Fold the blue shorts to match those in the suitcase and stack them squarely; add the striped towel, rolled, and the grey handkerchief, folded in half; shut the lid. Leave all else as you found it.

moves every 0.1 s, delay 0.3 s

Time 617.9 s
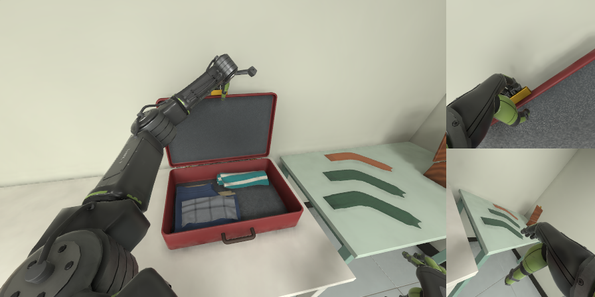C535 R623631287530587540553450569096t515487623i522606624m504607626r487607622l472604602e625574184 L500553435494591541515541410035t516474623i521424625m504423625r487423622l473411609e457551342 E537534

L502495488496500500500r500501500l499505499
L502495488496500499500t500502500i500502500m500502500r500503500l500504499
L501495488495500499500m500502500
L501496489496500499500t500497500i500503500r500501500
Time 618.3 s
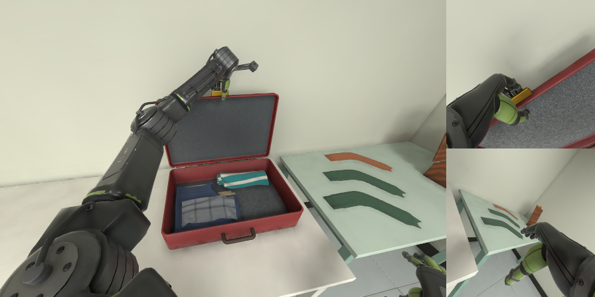C535 R623631287530587540553450569096t515487623i522606624m504607626r487607622l472604602e625574184 L501552430494594533515534407041t515480624i521424626m504425626r487424622l472421610e457548342 E537534

L501496491497500500500t500499500r500501500
L500497494498500500500r500501500
Li500501499
hold
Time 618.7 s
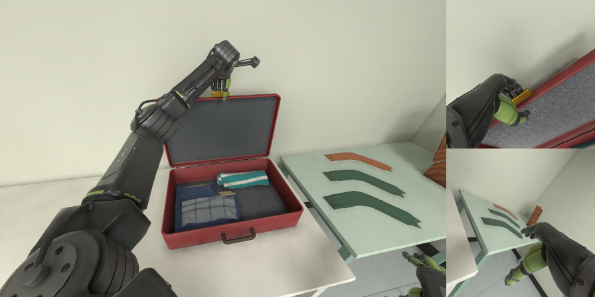C535 R623631287530587540553450569096t515487623i522606624m504607626r487607622l472604602e625574184 L501551425496596528516528405038t515479624i521426626m504426626r487426622l472424609e458547342 E537534

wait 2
L499498498499499500500t500497500m500501500r500506500l500506500
L499496498498499499500t501492499i500504500m500503499
L500496499498500499500t501486497i499507499m500505499r500503499l500503500
L500496499498500500500t501487497i499507499m500505499r500503499l500502500
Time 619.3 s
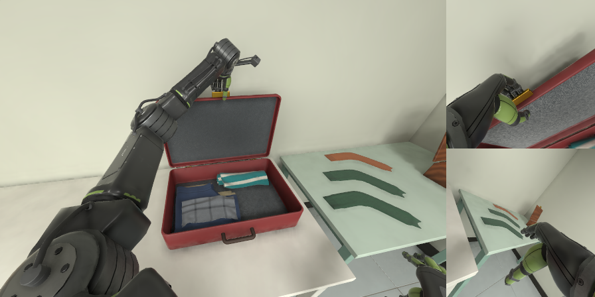C535 R623631287530587540553450569096t515487623i522606624m504607626r487607622l472604602e625574184 L501551425496596527516527405037t515479624i521427625m504426626r487426622l472424609e458547342 E537534

L500496498497500500500t501487496i500508498m500505499r500503499l500503500
L499496498t500491497r500502500
L499496498499500500500t500492498i500507499m500504499r500501500l500504500
Lm500504499r500501500
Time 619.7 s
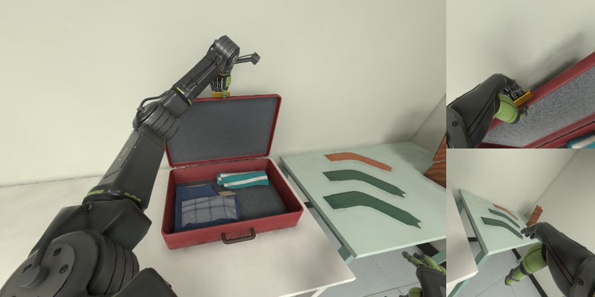C535 R623631287530587540553450569096t515487623i522606624m504607626r487607622l472604602e625574184 L502550425496597523516523404017t516465622i520433624m504432624r487432621l472430609e460545342 E537534

Lt499516505i500496502m500498501r500500501l500498500
Lt499516505i500495502m500500502r500503500l501500500
Lt499504502i500500501m500499501r500505500l500503500
Lt501489497i500506498m500502499r500505500l500504500
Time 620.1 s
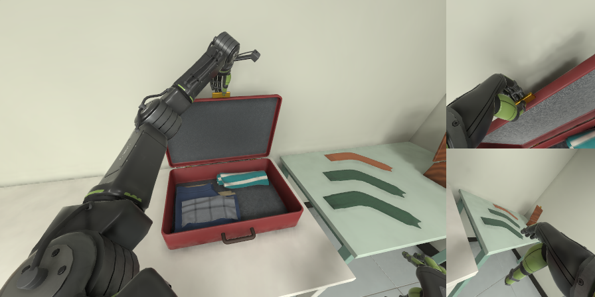C535 R623631287530587540553450569096t515487623i522606624m504607626r487607622l472604602e625574184 L501549425496598521516521404006t516458620i521437624m504436623r487433621l472434609e461544342 E537534

Lt500497500i500506499m500504500
Lt500499500i500502499m500501500r500501500l500503500
Lt500494498i500504499m500502500r500502499
Lt501486495i500508498m500503499r500503499
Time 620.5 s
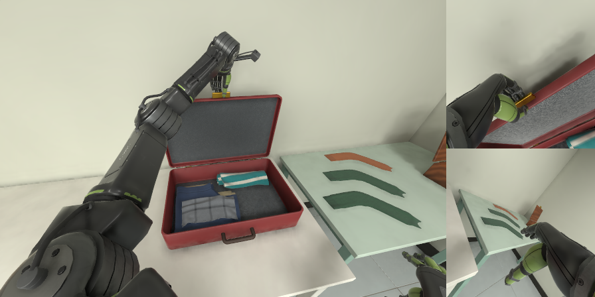C535 R623631287530587540553450569096t515487623i522606624m504607626r487607622l472604602e625574184 L501549425496598521516521404011t516463622i521438625m504436624r487438622l472436609e461544342 E537534

Lm500503499
Lt501490497i499508498m500503499l500502500
Lm500503499
Lt501490496i500509497l500502500
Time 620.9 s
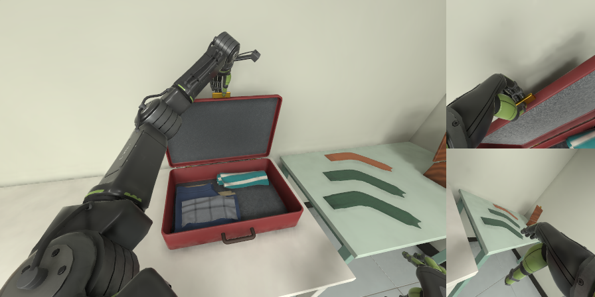C535 R623631287530587540553450569096t515487623i522606624m504607626r487607622l472604602e625574184 L501549425496598521516521404004t516459621i521440624m504439624r487439621l472439609e461544342 E537534

Lt501489496i500509497m500504499
Ll500501500
Lr501502499
Li499510497l500501500
hold
hold
Lt501488495r500501500
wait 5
L498500499
hold
hold
L499500495501499500500
L500500490502499500500
